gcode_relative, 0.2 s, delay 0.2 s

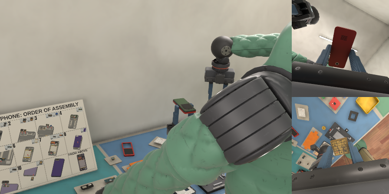R 529 -418 323, 0 0 -100, -80 -60 0, 41. L 561 -247 323, 0 0 100, 46 89 0, 48. Base. Camera -190 804 942, 61 -68 -41, -73 -68 4

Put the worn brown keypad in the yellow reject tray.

T1 G91 G1 X-13.0 Y-29.1 Z-35.6 A0.1 B-0.1 C-5.4 S38.8
T2 G91 G1 X0.0 Y0.0 Z0.0 A0.0 B0.0 C0.0 S37.5
